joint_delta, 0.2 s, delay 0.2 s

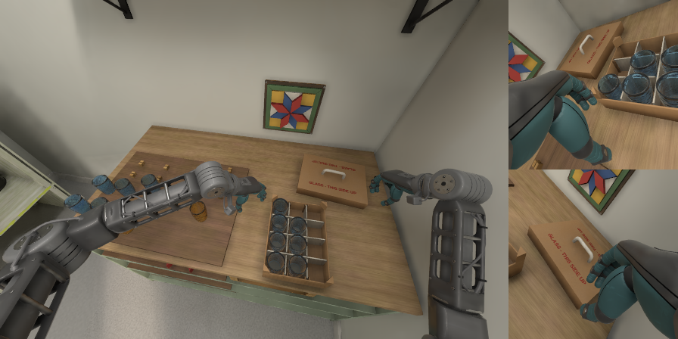R joints 40 19 -4 83 33 -87 -19, 665 -299 1035, 0 0 -100, 92 40 0, 34, tips 15 22 124, 23 71 125, 6 71 125, -10 41 67. L joints 57 44 -64 105 59 -61 14, 558 112 995, 0 0 -100, -75 66 0, 70, tips 15 -4 124, 24 -89 125, 7 -89 125, -10 -40 66. Torso joints 413. Base. Camera 235 19 1573, 62 16 -76, 24 -97 0

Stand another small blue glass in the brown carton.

R500500500500500500500501t500500500i500500500m500500500r500500500 L481620535484626544356501t500500500i500500500m500500500r500500500 B500500500
